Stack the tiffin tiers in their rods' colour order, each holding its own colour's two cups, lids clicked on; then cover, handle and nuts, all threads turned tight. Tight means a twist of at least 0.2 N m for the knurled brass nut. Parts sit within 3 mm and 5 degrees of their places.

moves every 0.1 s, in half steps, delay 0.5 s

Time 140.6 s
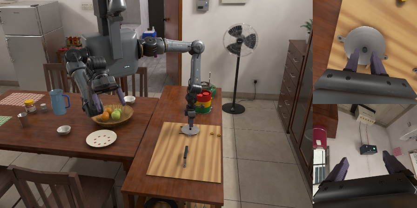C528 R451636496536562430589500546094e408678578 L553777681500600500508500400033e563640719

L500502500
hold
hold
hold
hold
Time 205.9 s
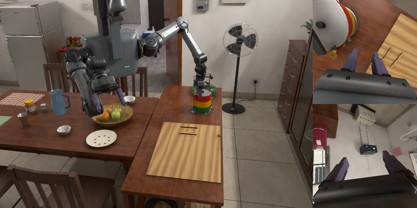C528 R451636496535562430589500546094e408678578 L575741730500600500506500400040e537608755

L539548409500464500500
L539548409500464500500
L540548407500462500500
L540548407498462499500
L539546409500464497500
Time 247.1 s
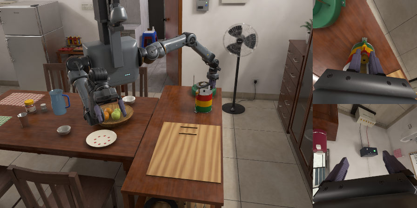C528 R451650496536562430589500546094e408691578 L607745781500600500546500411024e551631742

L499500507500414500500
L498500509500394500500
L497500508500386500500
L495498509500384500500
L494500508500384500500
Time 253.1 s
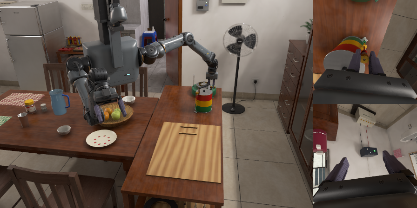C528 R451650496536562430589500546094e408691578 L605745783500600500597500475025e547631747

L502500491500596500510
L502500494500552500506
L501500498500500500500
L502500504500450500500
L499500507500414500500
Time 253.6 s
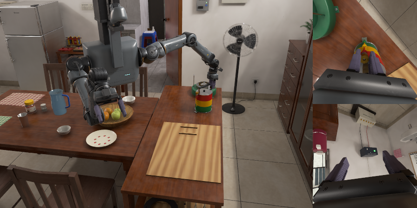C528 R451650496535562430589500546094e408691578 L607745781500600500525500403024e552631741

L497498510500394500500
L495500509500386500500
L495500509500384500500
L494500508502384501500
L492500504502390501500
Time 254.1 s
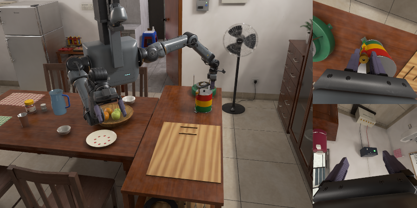C528 R451650496536562430589500546094e408691578 L607746780500600499498499400030e553631740

L492500501500404500500
L494500501500442500500
L499500502500480500500
hold
L500500500
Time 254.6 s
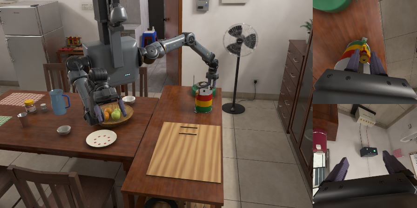C528 R451650496536562430589500546094e408691578 L606745782501600500586499449030e549631745

L500500500500502500469
L500500500500508500500
L500500500500520500500
L504500498500550500500
L507500498500584500500
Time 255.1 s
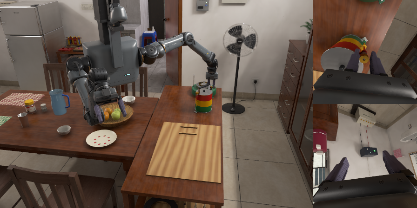C528 R451650496536562430589500546094e408691578 L605745783501600500600499494030e547631748

L508500496500604500500
L508500493500614500500
L506500492500616500500
L505500491500614500500
L503500490500610500500
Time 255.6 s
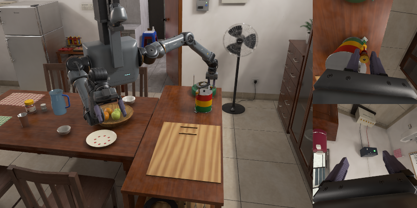C528 R451650496536562430589500546094e408691578 L606745783501600500594499466030e547631747

L502500491500596500506
L501500496500552500500
L500500500500502500500
L499500502500458500500e488494516
L499500504500428500500
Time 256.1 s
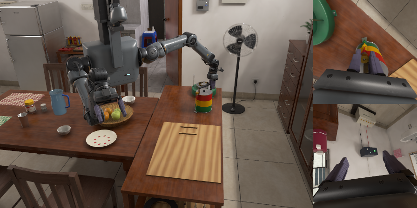C528 R451650496535562430589500546094e408691578 L607745781500600500515500401024e552631741

L495500506500410500500
L494500508500404500500
L493500505500400500500
L494500501500402500500
L496500499502408501500
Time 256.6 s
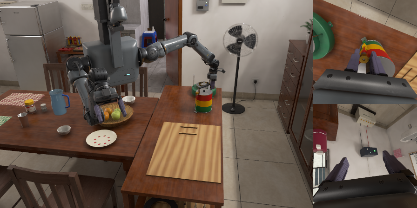C528 R451650496536562430589500546094e408691578 L607745780500600499503499400030e553630740

L496500499502420501470
L497500500500452500500
L497500500500482500500
hold
L500500500500502500500
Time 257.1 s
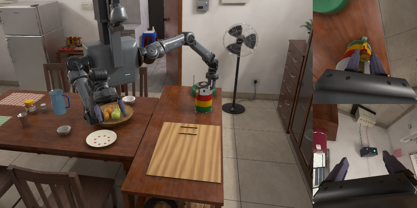C528 R451650496536562430589500546094e408691578 L606745781501600500581499441030e549630745

L500500500500508500500
L500500500500516500500
L502500501500532500500
L503500500500548500500
L503500500500558500500
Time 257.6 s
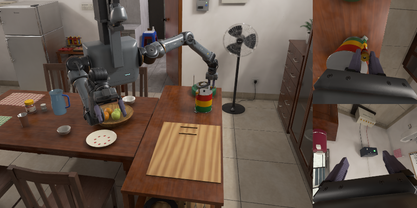C528 R451650496536562430589500546094e408691578 L605745781500600500595500469024e547631747

L503500500500562500500
L501500498500564500500
L501500498500564500500
L501500498500562500500
L501500498500562500500
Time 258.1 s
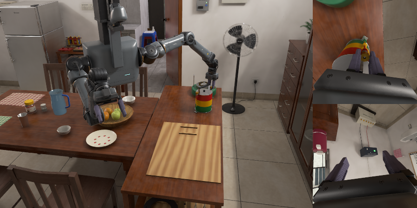C528 R451650496536562430589500546094e408691578 L605746781500600500582500443024e548630746

L501500498500560500500
L501500498500552500500
L501500498500532500500
hold
hold
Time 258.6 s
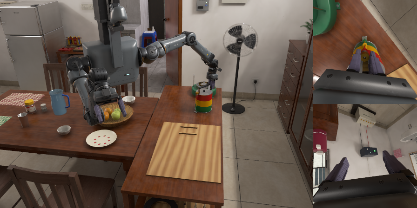C528 R451650496536562430589500546094e408691578 L605746781500600500535500406024e550629743

L501500498500492500510
L500500500500480500506
L502500501500450500500
L500500503500420500500
L500500503500402500500
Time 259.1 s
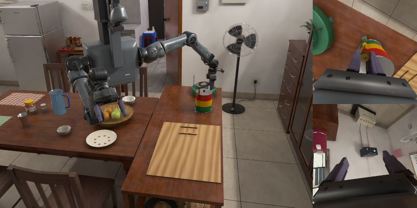C528 R451650496536562430589500546094e408691578 L606746780500600500504500400024e552629741

L498500503500392500500
L496500502500396500500
L496500502500408500500
L499500502502446501500
L500500500502482501500
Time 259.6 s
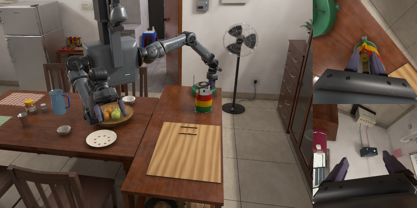C528 R451650496536562430589500546094e408691578 L606746781500600500548499412030e551629742

L500500500
hold
hold
hold
L500500500500500500469
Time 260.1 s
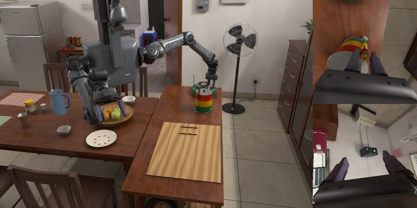C528 R451650496536562430589500546094e408691578 L605746781500600500595500468030e547630747

hold
hold
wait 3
L500500500500504500500
L500500500500510500500
L500500500500524500500
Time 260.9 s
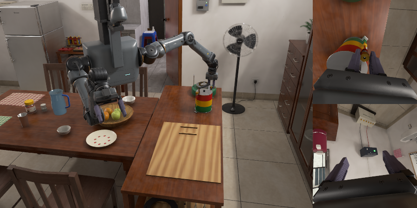C528 R451650496536562430589500546094e408691578 L605746781500600500595500468025e548630747

L501500498500540500500
L501500498500552500500
L501500498500560500500
L501500498500564500500
L501500498500564500500
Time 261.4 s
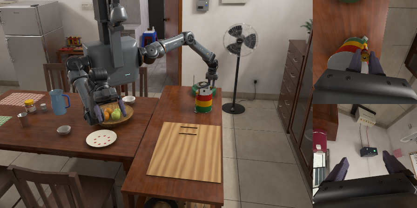C528 R451650496536562430589500546094e408691578 L605746781500600500593500463024e548630746

L501498498500564500500
L501498498500562500500
L501498498500560500500
L500498497500558500500
L501498498500544500500
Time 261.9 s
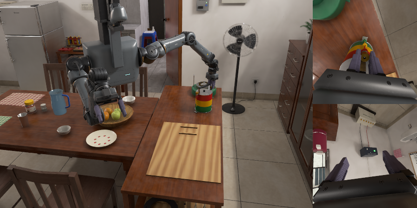C528 R451650496536562430589500546094e408691578 L605746781501600500561500421024e550629744

hold
L500498500499504502500
hold
hold
L500498500500500500510
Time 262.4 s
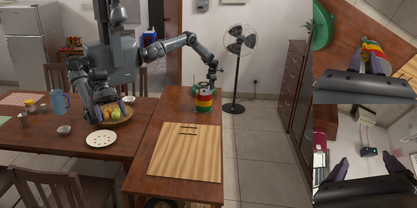C528 R451650496536562430589500546094e408691578 L606746781501600500509500400024e552629741

L500498500500500500506
hold
hold
hold
hold
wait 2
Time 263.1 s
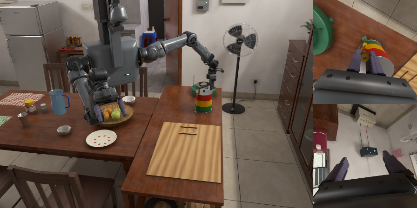C528 R451650496536562430589500546094e408691578 L606746780500600500505500400024e552629740

L500500500500494500500
L500500500500482500500
L500500500500450500500
L500500503500420500500
L499500504500402500500
L498500503500394500500
L496500502500396500500
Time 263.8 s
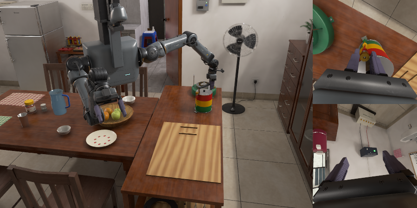C528 R451650496536562430589500546094e408691578 L606745780500600500506500400030e552629740

L497500500500408500500
L499500502500444500500
hold
L500500500
hold
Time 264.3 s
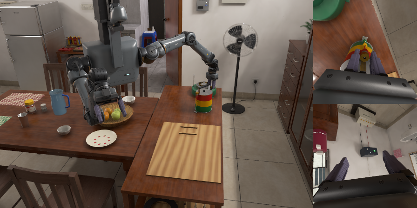C528 R451650496536562430589500546094e408691578 L605745781500600500572500431030e549629744

L500500500500500500470
L500500500
hold
hold
hold
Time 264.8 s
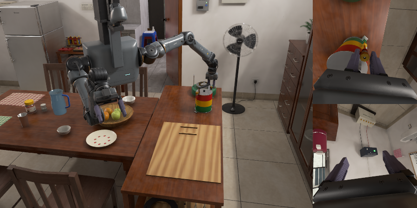C528 R451650496536562430589500546094e408691578 L605745781501600500595499468030e548630747

hold
L500500500500502500500
L500500500500508500500
L500500500500516500500
L500500500500532500500
L501500498500548500500
L501500498500556500500
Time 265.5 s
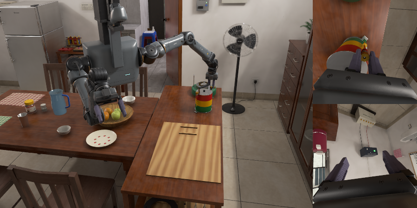C528 R451650496536562430589500546094e408691578 L605745781501600500595499468024e548630746

L501500498500562500500
L501500498500564500500
L501500498500560500500
L501500498500546500500
L501500498500530500500
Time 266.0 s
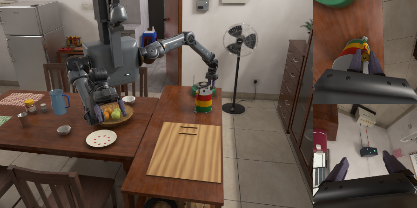C528 R451650496536562430589500546094e408691578 L605745781501600500582499443023e549630745

L501500498500522500500
L500500500500522500500
L500500500500522500500
L501500498500522500500
L501500498500522500500
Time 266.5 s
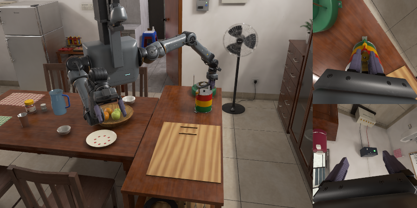C528 R451650496536562430589500546094e408691578 L606745781500600500544500410023e551629742

L501500498500520500500
L501500498500520500500
L501500498500520500500
L501500498500520500500
L500500500500496500500
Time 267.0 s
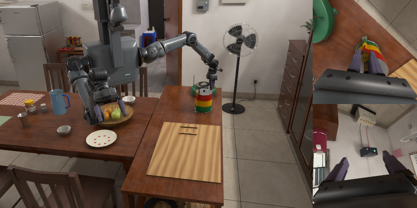C528 R451650496536562430589500546094e408691578 L606745781500600500526500403023e552629741

hold
hold
hold
hold
L501500498500502500500
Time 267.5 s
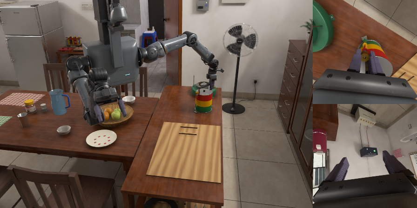C528 R451650496536562430589500546094e408691578 L606745781500600500511500401023e552630740

L501500498500508500500
L501500498500514500500
L501500498500514500500
L500500500500510500500
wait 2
L501500498500502500510
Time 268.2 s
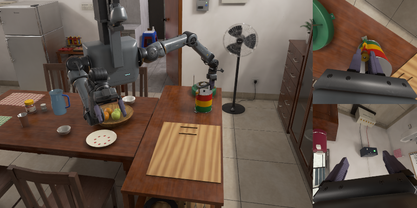C528 R451650496536562430589500546094e408691578 L606745781500600500512500401023e552630740

L501500498500502500507
hold
hold
hold
hold
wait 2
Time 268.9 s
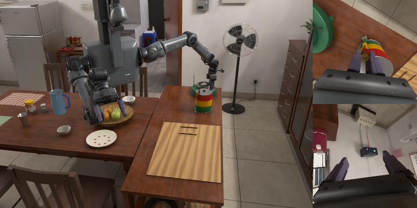C528 R451650496536562430589500546094e408691578 L606745780500600500507500400023e552630740

L500474500
L499448502
L500428503
L498428499
L489448491500490500500
L476474481500478500500
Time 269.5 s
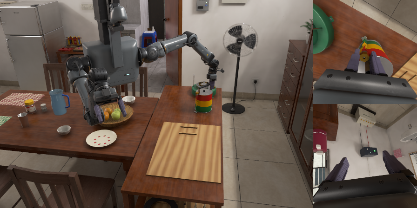C528 R451650496536562430589500546094e408691578 L606745780500600500506500400030e552630740

L469490475500470500500
L467496474500466500500
L465498473500464500500
L465498473499464502500
L465498473499462502500
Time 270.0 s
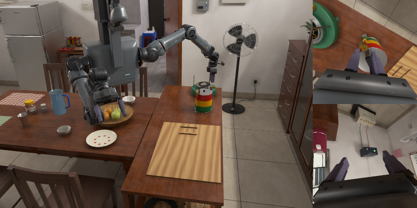C528 R451650496536562430589500546094e408691578 L605729780500600500509500400030e549616739

L465500473500462500500
L465500473500464500500
L464498474500464500500
L465498473500464500500
L465498473500464500500
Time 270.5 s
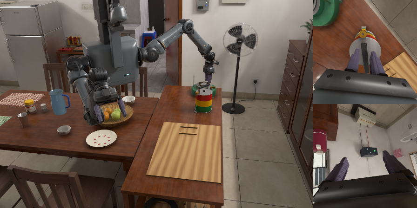C528 R451650496536562430589500546094e408691578 L596728773500600500540500408030e544606740

L465498473499464502500
L465498473499464502500
L465500473500464500500
L465500473500464500500
L466504476500466500500
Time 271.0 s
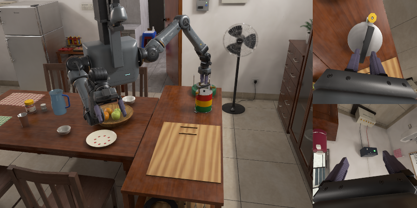C528 R451650496536562430589500546094e408691578 L586727765500600500569500428030e538599742

L470508476500470500500
L480522484499482502500
L492530494
L498522499500500500500
hold
